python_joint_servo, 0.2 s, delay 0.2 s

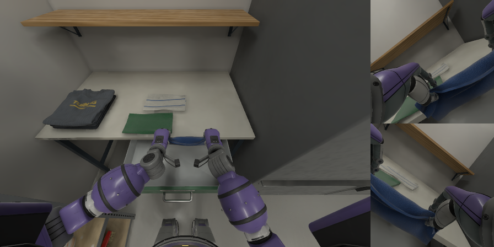R joints -6 9 -21 112 -31 -39 39, 411 -108 888, 47 -1 -88, 88 0 47, 8, tips 16 30 126, 23 54 126, 4 54 125, -13 49 122. L joints 13 31 -51 111 -36 -57 73, 412 94 886, 47 0 -88, -88 0 -47, 6, tips 16 -35 124, 26 -56 126, 4 -56 125, -13 -52 122. Torso joints 540. Base. Head 0 52. Camera 77 0 1429, 62 0 -78, 0 -100 0
right.servo_j([-0.106, 0.161, -0.365, 1.960, -0.546, -0.679, 0.672])
right.gripper.move(0.008)
right.move_thumb(0.016, 0.030, 0.126)
right.move_index(0.023, 0.054, 0.126)
right.move_middle(0.004, 0.054, 0.125)
right.move_ring(-0.013, 0.049, 0.122)
left.servo_j([0.220, 0.547, -0.889, 1.945, -0.637, -1.001, 1.280])
left.gripper.move(0.006)
left.move_thumb(0.016, -0.035, 0.124)
left.move_index(0.026, -0.056, 0.126)
left.move_middle(0.004, -0.056, 0.125)
left.move_ring(-0.013, -0.052, 0.122)
torso.move(0.540)
base.move(0.000, 0.000, 0.000)
head.move(0.001, 0.900)

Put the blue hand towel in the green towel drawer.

right.servo_j([-0.025, 0.171, -0.477, 1.793, -0.696, -0.670, 0.892])
right.gripper.move(0.000)
right.move_thumb(0.019, 0.068, 0.109)
right.move_index(0.020, 0.033, 0.116)
right.move_middle(0.004, 0.044, 0.120)
right.move_ring(-0.013, 0.048, 0.122)
left.servo_j([0.217, 0.574, -0.871, 1.822, -0.652, -0.883, 1.360])
left.gripper.move(0.000)
left.move_thumb(0.019, -0.067, 0.110)
left.move_index(0.020, -0.038, 0.118)
left.move_middle(0.005, -0.046, 0.121)
left.move_ring(-0.012, -0.049, 0.122)
